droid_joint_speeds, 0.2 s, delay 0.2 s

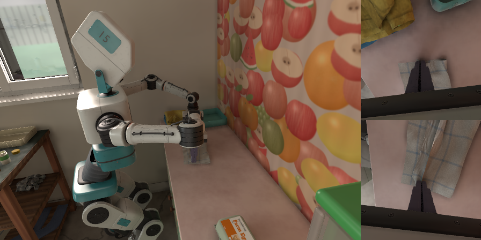R joints 94 39 -105 106 -87 76 -7, 421 -148 20, -5 4 -100, 96 -28 -6, 2. L joints 96 17 -112 72 105 -75 -61, 528 100 18, -6 0 -100, 93 -37 -6, 3. Torso joints 228. Base. Camera 62 -1010 701, 30 85 -43, 93 -36 -8

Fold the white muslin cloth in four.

[0.00, -0.02, 0.00, -0.01, 0.00, 0.00, 0.01, 1.00, 0.01, -0.01, -0.01, 0.02, -0.03, 0.00, 0.00, 0.96, -0.001, 0.000, 0.000, 0.00]
